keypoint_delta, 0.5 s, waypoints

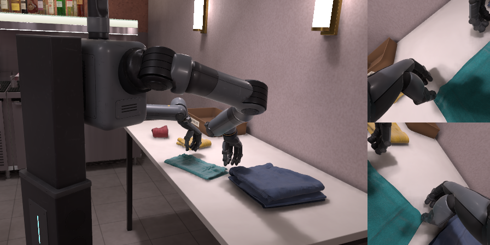R 216 521 1361, -9 99 -12, 58 15 80, 25, tips 17 26 124, 25 67 125, 6 68 125, -14 68 121. L 57 521 1526, -13 99 -9, -81 -16 -57, 26, tips 17 -26 124, 25 -68 125, 6 -68 125, -14 -68 121. Base. Camera 1367, 1 25 97, 100 -4 0

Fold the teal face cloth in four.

R482437481509505513510498514t500500500i501500500m500500500r500500500 L482436483517507515510499510t500500500i500500500m500500500r500500500 B500500500
